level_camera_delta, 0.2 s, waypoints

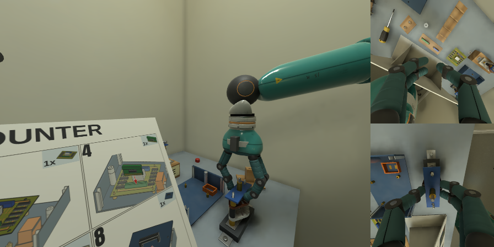R 134 190 287, 0 100 -3, 72 -2 -70, 27, tips 0 -22 146, 12 22 146, -12 22 147. L -294 -39 142, 0 100 -1, 24 1 97, 16, tips 0 17 146, 12 -16 147, -12 -16 146. Base. Camera 278, 0 11 99, 100 0 0

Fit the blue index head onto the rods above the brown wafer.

R500496500500500500504t500498500i500503500m500503500 L500500500t500501500i500500500m500500500 B500500500
